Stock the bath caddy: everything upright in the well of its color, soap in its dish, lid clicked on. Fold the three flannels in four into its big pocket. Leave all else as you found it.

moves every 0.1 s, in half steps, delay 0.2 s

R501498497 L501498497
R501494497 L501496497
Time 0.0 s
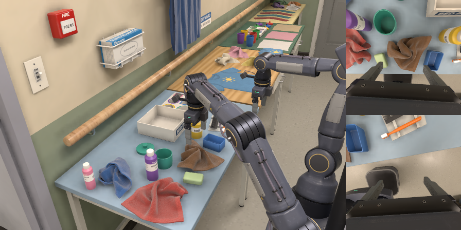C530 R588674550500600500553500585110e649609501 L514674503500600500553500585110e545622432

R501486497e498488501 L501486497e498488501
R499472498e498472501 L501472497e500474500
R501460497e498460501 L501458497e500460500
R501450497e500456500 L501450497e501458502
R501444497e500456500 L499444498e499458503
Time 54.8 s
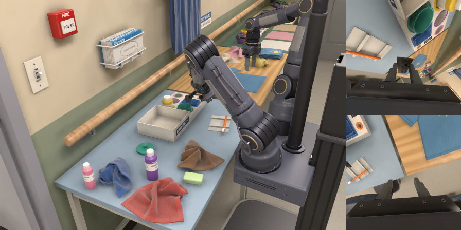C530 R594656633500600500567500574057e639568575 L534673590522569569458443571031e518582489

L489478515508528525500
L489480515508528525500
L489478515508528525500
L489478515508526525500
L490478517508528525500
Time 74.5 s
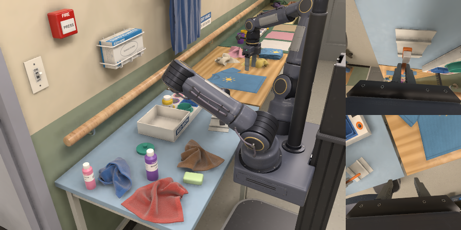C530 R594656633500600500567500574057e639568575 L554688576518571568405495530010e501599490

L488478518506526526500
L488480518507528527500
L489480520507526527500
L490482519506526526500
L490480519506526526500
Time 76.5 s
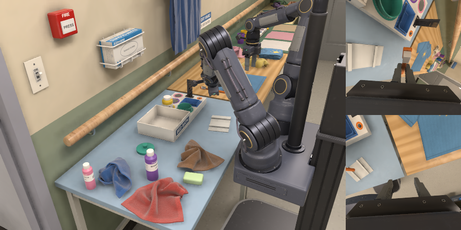C530 R594656633500600500567500574057e639568575 L543668597517571569505430571010e531577497

L488492524509526527500
L489496526509526527500
L489498526506526526500
L489500526506526526500
L489500526507526527500
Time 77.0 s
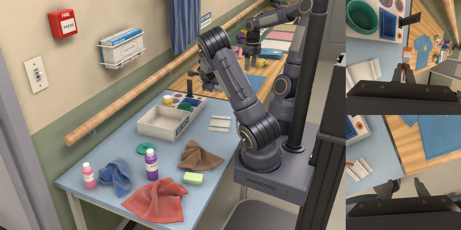C530 R594656633500600500567500574057e639568575 L540667604517571569538431561010e529579500

L489500526507528527500
L489500526506528526500
L489502526508528525500
L489500526509526527500
L489500526507526527500
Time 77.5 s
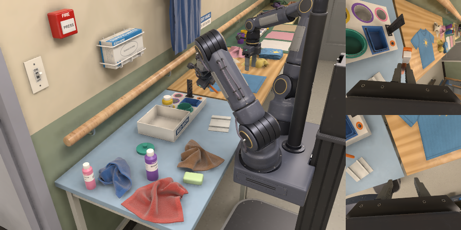C530 R594656633500600500567500574057e639568575 L537667612518571569567440544010e526583506

L490498528507526527500
L490502528506526526500
L487500527509528527500
L489500526507528527500
L489500526507526527500
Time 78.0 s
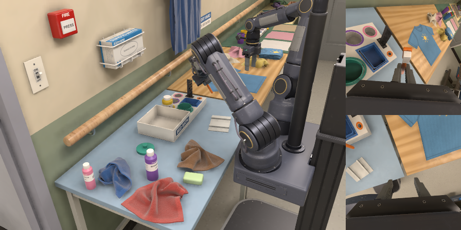C530 R595656633500600500567500574057e639568575 L534668619517571569588457522010e524588511

L492500527506526526500
L489500526508526525500
L487500527509528527500
L489502526507528527500
L491502525506526526500
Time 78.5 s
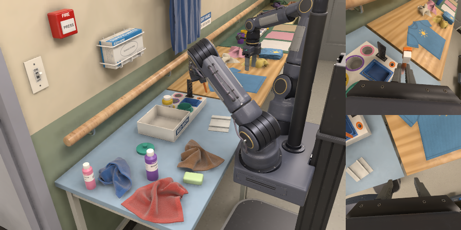C530 R594656633500600500567500574057e639568575 L531669627517570569598479497010e521594515

L491502525507524523500
L491510521506520519500
L492516516503514514500
L496524510503508507500
L496530506
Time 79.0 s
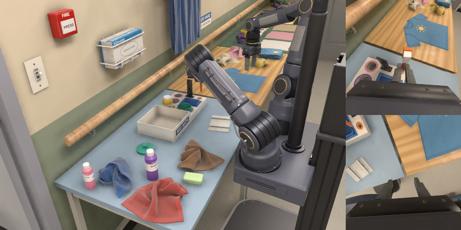C530 R594656633500600500567500574057e639568575 L528671633518571569597498477010e518600520

L497528503501500502500
L499526503
L501518502
L500512500
L499504498
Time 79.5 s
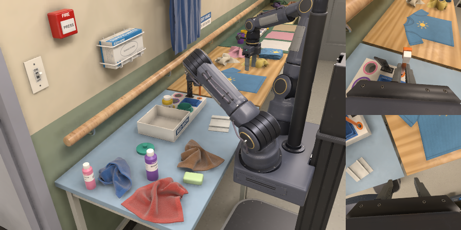C530 R594656633500600500567500574057e639568575 L528678635517571569597500476010e517605523

hold
hold
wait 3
L501500497
L499502498
L499506498
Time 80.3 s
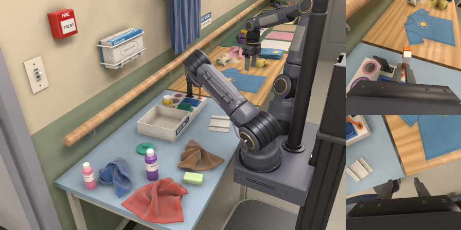C530 R594656633500600500567500574057e639568575 L527679635517570569597500476010e517605523

L498508496
L500508496
L501510497
L499510498
L499512498
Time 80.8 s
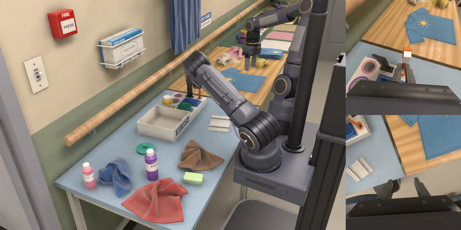C530 R594656633500600500567500574057e639568575 L527681635517571569597500476010e517607524

L501512497
L501516497
L501516497
L499518498
L501518497
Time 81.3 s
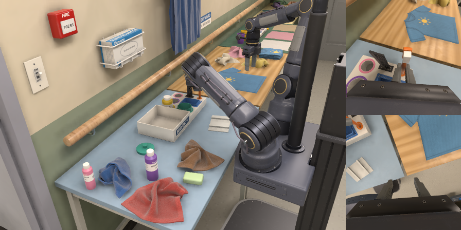C530 R594656633500600500567500574057e639568575 L527686635517571569597500476010e516609525

L501516497
L501510497
L501506497
L499502498
L501500497
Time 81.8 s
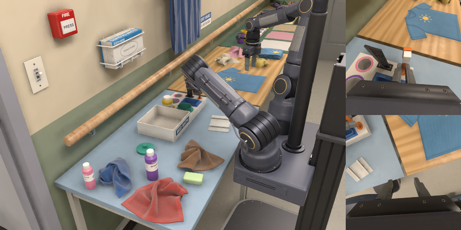C530 R594656633500600500567500574057e639568575 L527690635517571569597500476010e515611526

hold
hold
hold
L501498497500500500520
hold
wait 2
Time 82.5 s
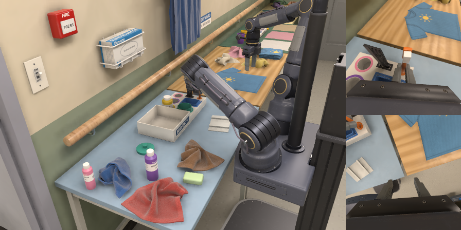C530 R594656633500600500567500574057e639568575 L527690635517571569597500476019e515611526

hold
hold
hold
hold
hold
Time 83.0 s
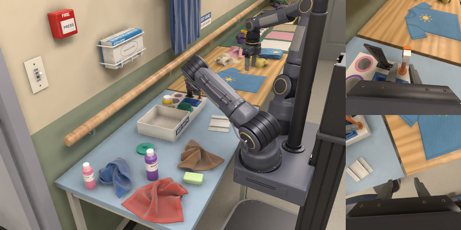C530 R594656633500600500567500574057e639568575 L527690635517571569597500476030e515611526

L500494494
L497488488
L494478481
L494468474
L493462468
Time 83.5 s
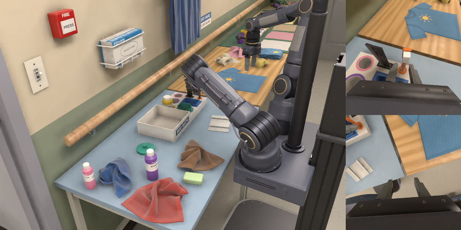C530 R594656633500600500567500574057e639568575 L527688634517571569597500476030e515609524

L491456463
L490456459
L487456458500498500500
L478460453500490500500
L469462446498484501504
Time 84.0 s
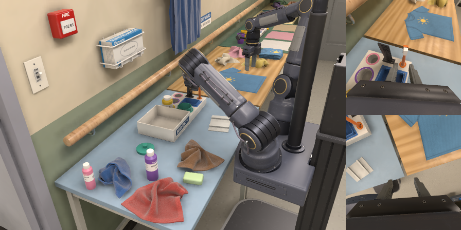C530 R594656633500600500567500574057e639568575 L524677624517571569597500476030e513600514

L459468437497476499500
L450470432497472499506
L444472428496468500500
L442472427496466500506
L444474428496466500500
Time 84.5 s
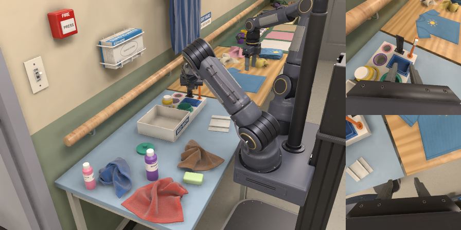C530 R594656633500600500567500574057e639568575 L513669608502572569600500498036e519586501

L441474425496464500500
L443474424496466500500
L443474424496466500504
L444472426496466500500
L443474424496466500500
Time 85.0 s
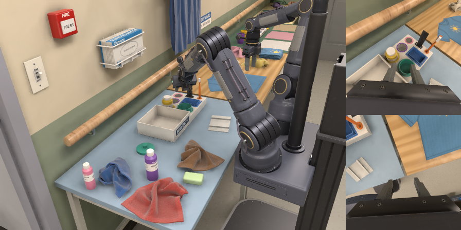C530 R594656633500600500567500574057e639568575 L498663590481574564596499529042e530575491

L441476420497466499500
L439480419497466499500
L439486415498470501500
L438492413498472501503
L434496408498472501500
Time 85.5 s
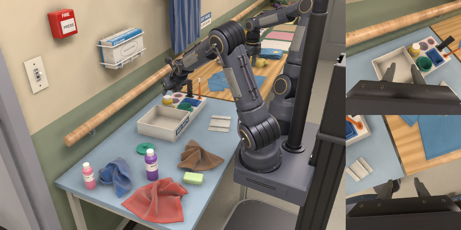C530 R594656633500600500567500574057e639568575 L482657569464576554583500555042e539569483

L434500406498474501500
L433502404500476500500
L434502406500476500500
L433502404500474500500
L436502407500474500500
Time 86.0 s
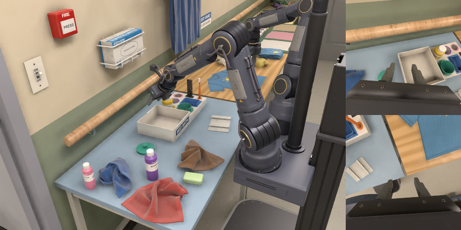C530 R594656633500600500567500574057e639568575 L465658545453576544568500573045e539569474

L433502404500474500500
L432500402500474500500
L435500404500476500500
L436502407498476501500
L436502407500476500500
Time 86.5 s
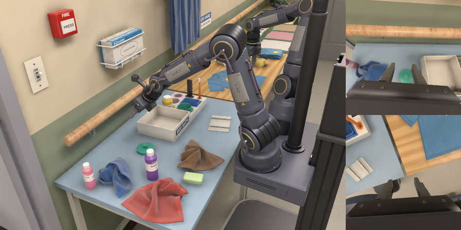C530 R594656633500600500567500574057e639568575 L447658521445577533550499586045e536570468

L436502407500476500500
L435502405500474500500
L435502404498474501500
L439506408501476502500
L440514410501478502500
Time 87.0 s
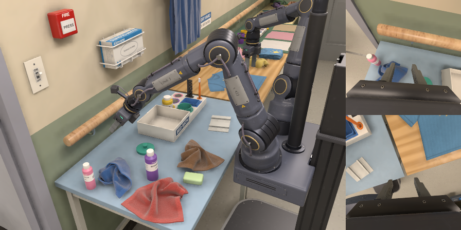C530 R594656633500600500567500574057e639568575 L430659497439577519530500595045e530572466

L443528418500478500500
L447538429500480500500
L453548439500484500500
L460550449500488500500
L472540464498492501500
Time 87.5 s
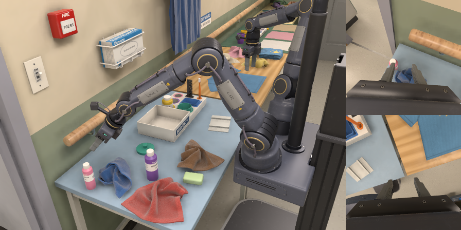C530 R594656633500600500567500574057e639568575 L415667477437577508512499599045e518579466

L481528475499494503500
L491512489501496502500
L498502494
hold
hold
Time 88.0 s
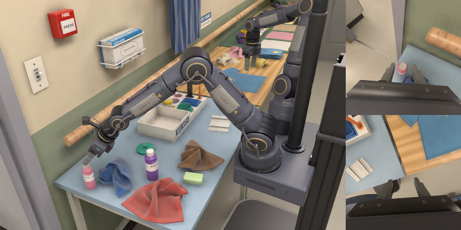C530 R594656633500600500567500574057e639568575 L411674471436577505507499600045e512584465

hold
hold
hold
L503498501
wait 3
L502502499500500500497
L499506498500500500496
L496514500
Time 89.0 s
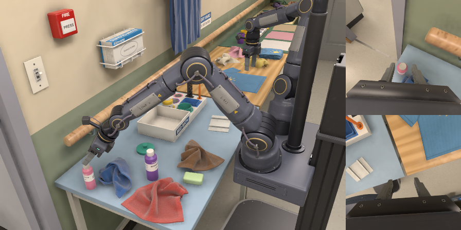C530 R594656633500600500567500574057e639568575 L411674472436576505507500600045e512584466

L493518499498498501500
L491520499
L489522500500500500497
L490520497500500500500
L492516497
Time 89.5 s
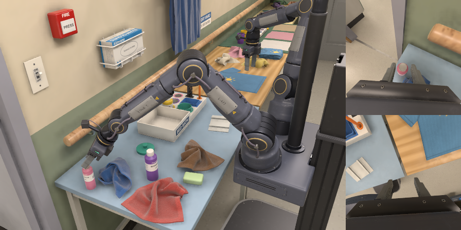C530 R594656633500600500567500574057e639568575 L408679472436577504507500600038e509587467

L496508500
L498504501
L500502500
hold
hold
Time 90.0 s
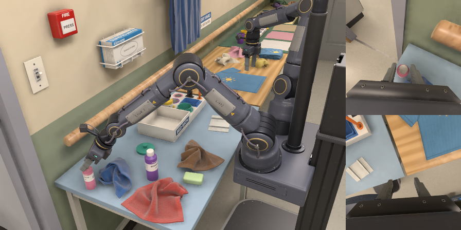C530 R594656633500600500567500574057e639568575 L407682472436577504507500600038e507589467

hold
L502498499500500500495
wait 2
L502498499500500500495
hold
L502498499500500500495
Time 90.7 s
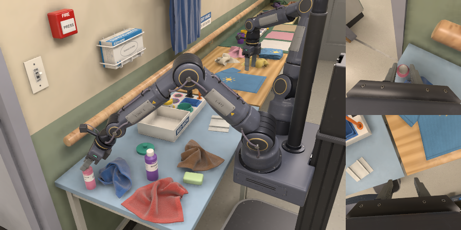C530 R594656633500600500567500574057e639568575 L407682472436577504507500600028e507589467

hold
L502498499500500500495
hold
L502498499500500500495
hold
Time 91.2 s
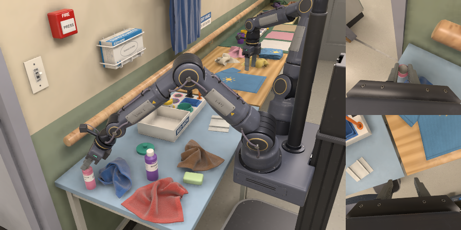C530 R594656633500600500567500574057e639568575 L407682472436577504507501600023e507589467

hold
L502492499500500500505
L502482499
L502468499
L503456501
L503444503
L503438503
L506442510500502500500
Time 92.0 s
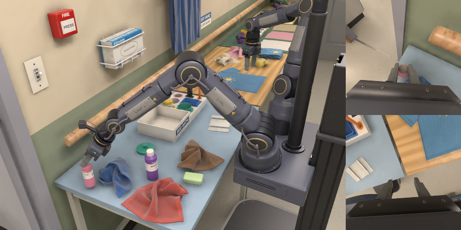C530 R594656633500600500567500574057e639568575 L407675472436577504507501600024e510585467

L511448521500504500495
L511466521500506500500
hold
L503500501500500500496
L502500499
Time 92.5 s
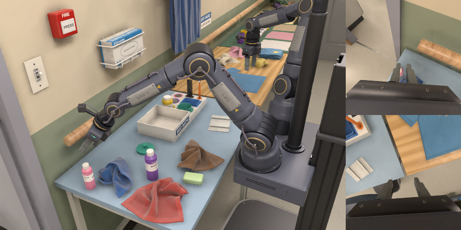C530 R594656633500600500567500574057e639568575 L409663476436577506510501600013e515581467

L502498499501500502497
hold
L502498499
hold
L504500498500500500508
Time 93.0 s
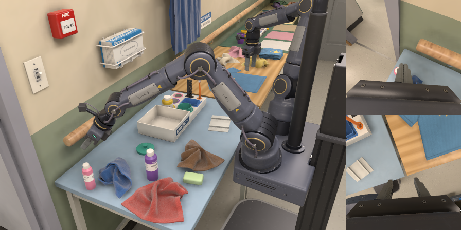C530 R594656633500600500567500574057e639568575 L409663476436576506509500600000e515581467

L507504495501500502500
L511512491502498504523
L517520489500498504500
L521528487500498506536
L524532484501498508500
L523538482501498508520
